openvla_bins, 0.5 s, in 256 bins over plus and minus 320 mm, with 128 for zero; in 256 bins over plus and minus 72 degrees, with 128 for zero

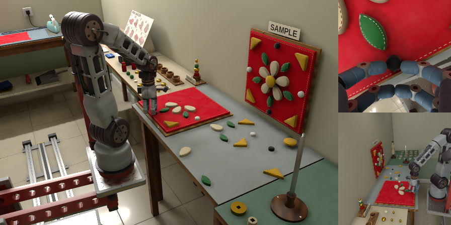R -87 -1 1473, 5 87 49, -5 50 -87, 18, tips 19 -18 132, 18 16 132, -18 7 128, -18 -7 128. Base. Camera 756, -5 -87 -50

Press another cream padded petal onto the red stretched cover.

142 133 103 127 106 115 77 128 124 128 128 133 128 128 136 129 128 120 129 128 128 128
